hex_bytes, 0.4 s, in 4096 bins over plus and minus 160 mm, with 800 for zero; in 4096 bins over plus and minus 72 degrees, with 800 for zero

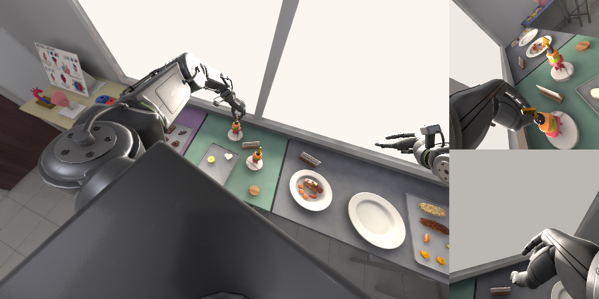R 485 399 243, -26 82 50, 88 0 47, 21, tips 13 16 104, 13 63 105, 5 37 63, -9 34 55, -18 32 50. L 66 637 534, -1 100 -1, -95 0 31, 5, tips 12 -30 105, 17 -48 105, 1 -46 105, -8 -36 47, -18 -35 43. Base. Head 37 62. Camera 819, 0 88 47, 100 0 0

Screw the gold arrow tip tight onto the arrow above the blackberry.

7FF7F77F9800800800BDB8008008008008008008008008008008008008008008007EC80A7907FC7F862ABD380586C7F981D7AA80181D79280180181C8467FA81483B800800800800800
